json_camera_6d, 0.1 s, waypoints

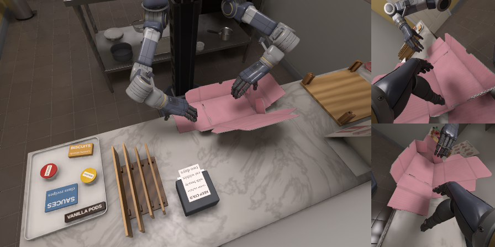R -23 -30 818, 8 54 84, 99 -14 -1, 96, tips 15 -12 123, 21 102 126, 4 106 125, -13 107 122, -27 103 103. L 257 -145 854, 2 66 75, 95 -25 19, 91, tips 15 6 125, 21 -100 125, 4 -100 125, -13 -100 122, -28 -100 105. Base. Camera 1567, 3 -55 -83
{"right": {"position": [-0.023, -0.030, 0.818], "rotation": [-0.112, -0.832, 0.543, 0.991, -0.137, -0.006], "gripper": 0.096, "thumb": [0.015, -0.012, 0.123], "index": [0.021, 0.102, 0.126], "middle": [0.004, 0.106, 0.125], "ring": [-0.013, 0.107, 0.122], "little": [-0.027, 0.103, 0.103]}, "left": {"position": [0.257, -0.145, 0.854], "rotation": [-0.311, -0.711, 0.631, 0.950, -0.247, 0.190], "gripper": 0.091, "thumb": [0.015, 0.006, 0.125], "index": [0.021, -0.100, 0.125], "middle": [0.004, -0.100, 0.125], "ring": [-0.013, -0.100, 0.122], "little": [-0.028, -0.100, 0.105]}, "base": [0.000, 0.000, 0.000]}

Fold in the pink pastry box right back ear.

{"right": {"position": [-0.018, 0.019, 0.815], "rotation": [-0.048, -0.833, 0.551, 0.993, -0.100, -0.064], "gripper": 0.096, "thumb": [0.015, -0.011, 0.123], "index": [0.021, 0.105, 0.125], "middle": [0.005, 0.106, 0.125], "ring": [-0.012, 0.106, 0.122], "little": [-0.028, 0.105, 0.103]}, "left": {"position": [0.255, -0.120, 0.890], "rotation": [-0.315, -0.700, 0.641, 0.948, -0.210, 0.237], "gripper": 0.091, "thumb": [0.015, 0.005, 0.125], "index": [0.021, -0.100, 0.126], "middle": [0.004, -0.099, 0.125], "ring": [-0.013, -0.100, 0.122], "little": [-0.028, -0.100, 0.105]}, "base": [0.000, -0.001, 0.000]}
